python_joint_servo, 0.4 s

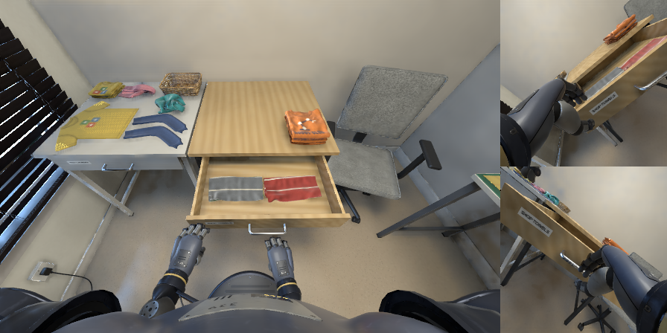R joints -35 23 -44 112 -94 -39 97, 280 -69 730, 57 10 -81, 80 13 58, 13, tips 15 31 124, 21 62 125, 4 57 126, -12 59 122, -28 61 109. L joints -40 43 -38 136 -66 -45 81, 282 151 814, 50 -8 -86, -85 14 -50, 42, tips 15 -18 125, 21 -75 125, 4 -75 126, -13 -76 121, -28 -78 109. Torso joints 703. Base. Head 0 52. Camera 125 0 1408, 61 0 -79, 0 -100 0
right.servo_j([-0.603, 0.409, -0.764, 1.955, -1.633, -0.680, 1.701])
right.gripper.move(0.013)
right.move_thumb(0.015, 0.031, 0.124)
right.move_index(0.021, 0.062, 0.125)
right.move_middle(0.004, 0.057, 0.126)
right.move_ring(-0.012, 0.059, 0.122)
right.move_little(-0.028, 0.061, 0.109)
left.servo_j([-0.694, 0.749, -0.661, 2.376, -1.154, -0.792, 1.407])
left.gripper.move(0.042)
left.move_thumb(0.015, -0.018, 0.125)
left.move_index(0.021, -0.075, 0.125)
left.move_middle(0.004, -0.075, 0.126)
left.move_ring(-0.013, -0.076, 0.121)
left.move_little(-0.028, -0.078, 0.109)
torso.move(0.703)
base.move(0.000, 0.000, 0.000)
head.move(0.001, 0.909)

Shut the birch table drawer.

right.servo_j([-0.556, 0.356, -0.786, 1.841, -1.699, -0.725, 1.775])
right.gripper.move(0.000)
right.move_thumb(0.015, 0.039, 0.124)
right.move_index(0.021, 0.054, 0.125)
right.move_middle(0.004, 0.051, 0.125)
right.move_ring(-0.012, 0.051, 0.122)
right.move_little(-0.028, 0.054, 0.109)
left.gripper.move(0.043)
head.move(-0.001, 0.908)
